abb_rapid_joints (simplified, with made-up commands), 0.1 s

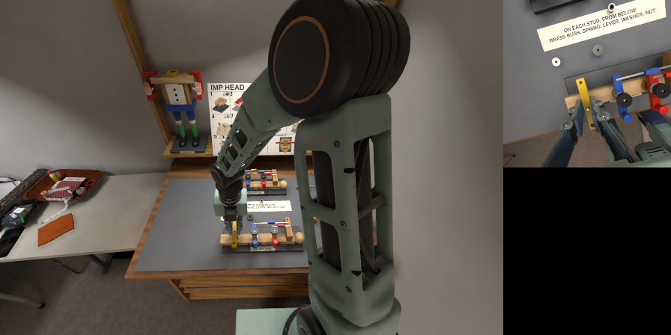R joints -15 24 17 128 -13 31 41, 349 185 971, -1 0 -100, 1 -100 0, 15. Torso joints 446. Base. Camera 3 133 1588, 73 -2 -68, -2 -100 0
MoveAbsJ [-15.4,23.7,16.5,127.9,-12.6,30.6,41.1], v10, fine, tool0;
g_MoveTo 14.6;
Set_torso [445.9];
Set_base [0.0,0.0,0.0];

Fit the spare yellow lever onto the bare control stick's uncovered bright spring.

MoveAbsJ [-15.8,24.6,16.0,128.0,-13.2,29.5,41.7], v50, fine, tool0;
g_MoveTo 0.0;
